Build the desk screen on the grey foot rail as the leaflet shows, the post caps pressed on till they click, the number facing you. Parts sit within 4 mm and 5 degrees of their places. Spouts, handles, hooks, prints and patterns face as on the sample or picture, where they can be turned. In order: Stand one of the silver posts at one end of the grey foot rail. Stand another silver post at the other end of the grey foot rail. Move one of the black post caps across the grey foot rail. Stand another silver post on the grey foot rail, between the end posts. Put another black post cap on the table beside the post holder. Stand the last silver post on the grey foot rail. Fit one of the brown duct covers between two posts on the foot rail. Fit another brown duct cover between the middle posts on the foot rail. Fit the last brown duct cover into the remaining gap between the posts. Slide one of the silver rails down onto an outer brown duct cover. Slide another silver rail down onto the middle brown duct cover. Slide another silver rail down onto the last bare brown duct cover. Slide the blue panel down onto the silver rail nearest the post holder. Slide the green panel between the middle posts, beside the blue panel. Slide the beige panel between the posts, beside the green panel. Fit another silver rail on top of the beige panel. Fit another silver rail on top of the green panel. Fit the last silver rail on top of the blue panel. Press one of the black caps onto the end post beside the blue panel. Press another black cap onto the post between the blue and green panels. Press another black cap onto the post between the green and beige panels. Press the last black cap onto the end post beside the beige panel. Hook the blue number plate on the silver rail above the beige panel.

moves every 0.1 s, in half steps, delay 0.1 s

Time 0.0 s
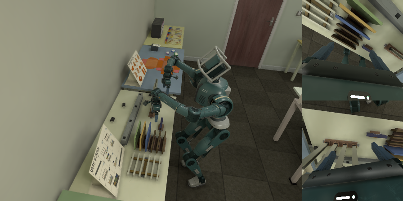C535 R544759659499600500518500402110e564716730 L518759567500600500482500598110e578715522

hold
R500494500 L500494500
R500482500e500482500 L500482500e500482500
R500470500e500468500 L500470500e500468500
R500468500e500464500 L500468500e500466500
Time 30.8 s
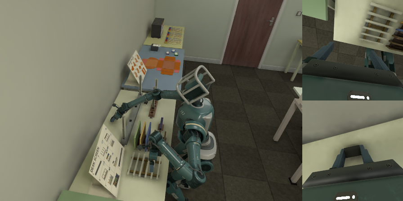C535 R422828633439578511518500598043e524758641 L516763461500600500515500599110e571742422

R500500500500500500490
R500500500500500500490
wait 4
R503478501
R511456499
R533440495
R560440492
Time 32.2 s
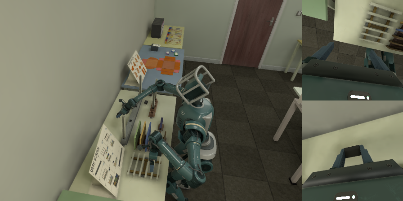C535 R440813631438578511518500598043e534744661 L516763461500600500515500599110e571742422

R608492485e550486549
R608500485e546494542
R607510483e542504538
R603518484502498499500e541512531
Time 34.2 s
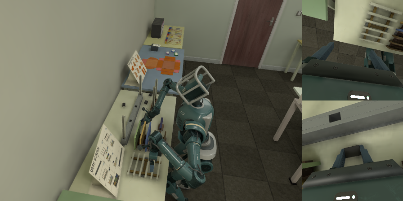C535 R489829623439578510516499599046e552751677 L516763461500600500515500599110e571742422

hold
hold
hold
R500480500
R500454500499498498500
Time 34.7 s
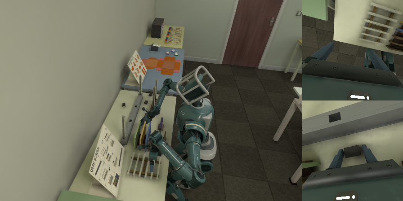C535 R489829623439578510516499599057e552751677 L516763461500600500515500599110e571742422

R503428505498492496500
R508412516499486494484e543442530
R515404528499476489500e567436535 Le500500500
R524406537501466484500e586442537
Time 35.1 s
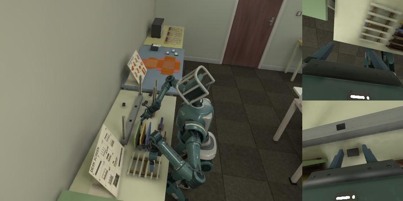C535 R489814625440580506510500599055e558743681 L516763461500600500515500599110e571742422

R528410546502458481500
R532416549502452481500
R534418553504448480500
R536420558507446477500
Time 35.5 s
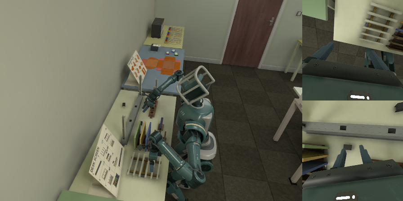C535 R495795634451587491481499598041e578734688 L516763461500600500515500599110e571742422

R538422562509444478500
R539422563512444479500
R541422567517442479500
R541424569518442478500
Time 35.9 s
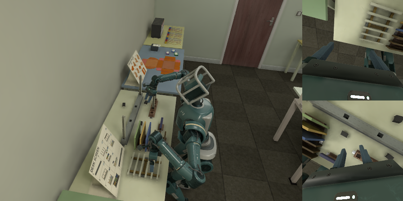C535 R504777647471594481443499582041e587733690 L516763461500600500515500599110e571742422

R540428572520442482500
R539432574521442483500
R537440573522444485500e496474495
R533452566524448489500e498480496
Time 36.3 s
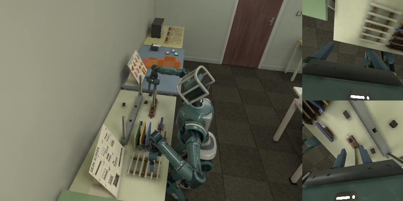C535 R513761662490598486414499551041e587729689 L516763461500600500515500599110e571742422

R526474556521458492500
R520496542514468493500
R511514528509480496500
R505522515506490499500
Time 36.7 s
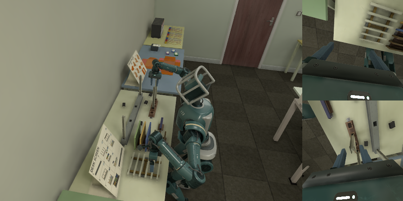C535 R519754674499600497402499520041e588728689 L516763461500600500515500599110e571742422

R503516505
R500506500502500499500
hold
hold
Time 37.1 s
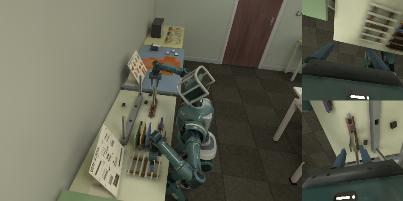C535 R520758676499600500401499516041e589729689 L516763461500600500515500599110e571742422

L500498500
R500490500e500488500 L500490500e500490500
R500474500e500472500 L500474500e500474500
R500458500e500458500 L500460500e500460500
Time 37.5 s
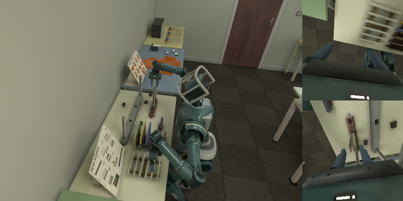C535 R519757676500600500401500516041e589728689 L516762461500600500515500599110e570742422

R500450500e500454500 L500450500e500452500
R500446500e497452499 L500446500e500446500
R500452500e499454498 L500452500e500450500
R500460500e500462500 L500462500e500460500
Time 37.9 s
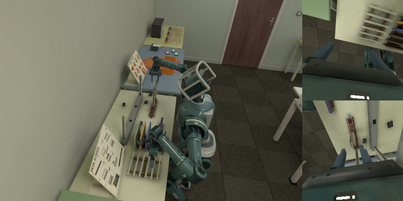C535 R519746676500600500401500516041e588718689 L516752461500600500515500599110e570731422

R500472500e503468501 L500474500e500472500
Re503478501 L500486500e504482500
hold
hold
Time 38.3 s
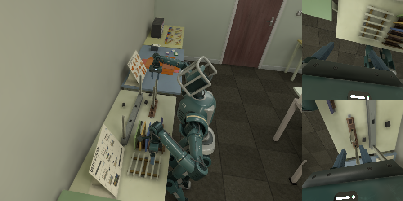C535 R519740676499600500401499516041e589711689 L516746461500600500515500599110e571725422

hold
hold
R500520500
R500546500
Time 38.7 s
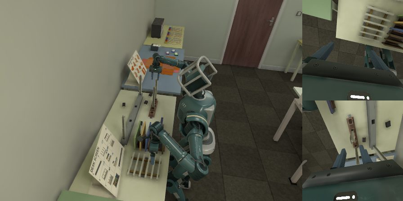C535 R519740676499600500401500516041e589711689 L516746461500600500515500599110e571725422

R501574502
R501590502
R500586500
R500574500
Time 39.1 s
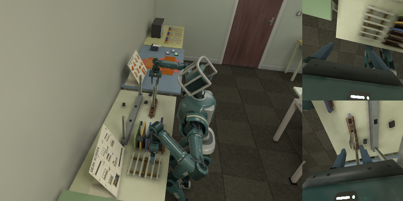C535 R519755676500600500401500516041e591716690 L516746461500600500515500599110e571725422

R500552500
R500534500
R500518500
hold
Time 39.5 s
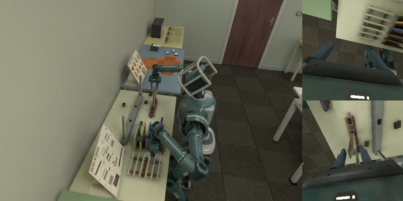C535 R519767676500600500401500516041e593719690 L516746461500600500515500599110e571725422

hold
hold
R500498500500500500460
hold
hold
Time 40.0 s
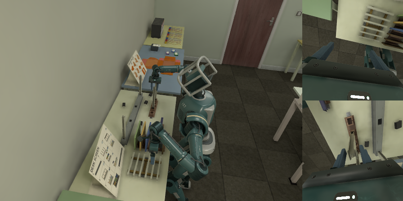C535 R519768676500600500401500516036e593719690 L516746461500600500515500599110e571725422

hold
hold
hold
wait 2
R500478500
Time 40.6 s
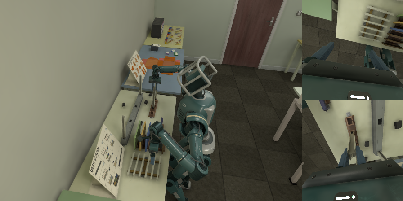C535 R519768676500600500401500516021e593719690 L516746461500600500515500599110e571725422

R499456498
R498444496
R495444494
R478450477e471472496
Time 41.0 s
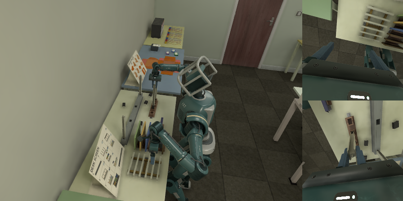C535 R519760676500600500401500516021e592718690 L516746461500600500515500599110e571725422

R459460455e449460491
R441470435e431454484
R432478426
R428486421
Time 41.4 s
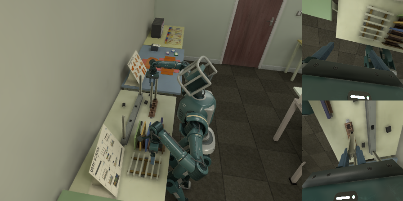C535 R511751667500600500401500516021e582710688 L516746461500600500515500599110e571725422

R425490420 L500500500
R425492420
R428494421e417470451
R428498421e419474445
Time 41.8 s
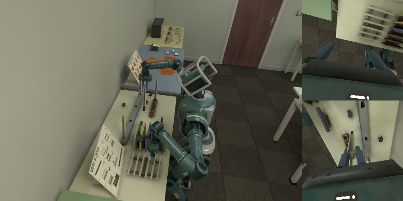C535 R495749650500600500401500516021e563702680 L516746461500600500515501599110e571725422

R428498421e421482440
R428502421e423490435
R429508425e428496432
R438514434
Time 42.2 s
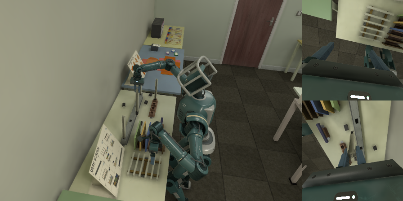C535 R479749633500600500401500516021e545698667 L516746461500600500515501599110e571725422

R454520449
R471522467
R483520484
R494512496
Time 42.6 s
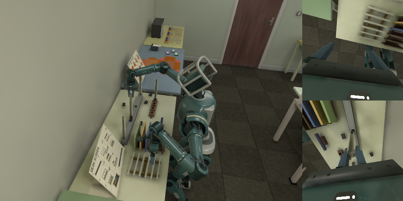C535 R468753621500600500401500516021e535700656 L516746461500600500515500599110e571725422

R500504500
hold
hold
R500500500
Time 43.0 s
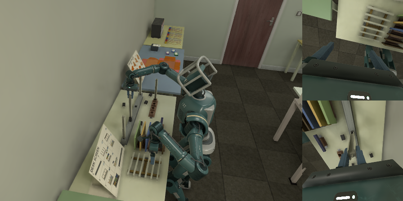C535 R468755620499600500401499516021e534701656 L516746461500600500515500599110e571725422

R500502500
R500506500
R500510500
R500510500
R501510502
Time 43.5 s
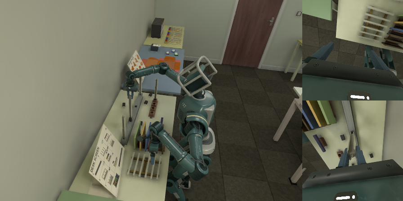C535 R467756620499600500401499516021e534701656 L516746461500600500515500599110e571725422

R501510502
R500510500
R500510500
R500510500
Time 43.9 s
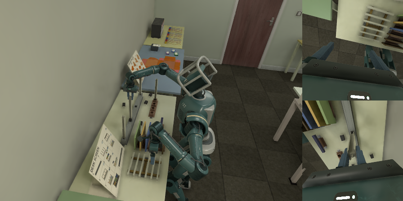C535 R467759621499600500401499516021e534702656 L516746461500600500515500599110e571725422

R500510500
R500510500
R500510500
R500510500
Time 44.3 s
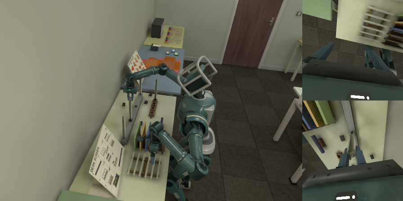C535 R467761621499600500401499516021e533703656 L516746461500600500515500599110e571725422

R500510500
R501510502
R501510502
R500510500
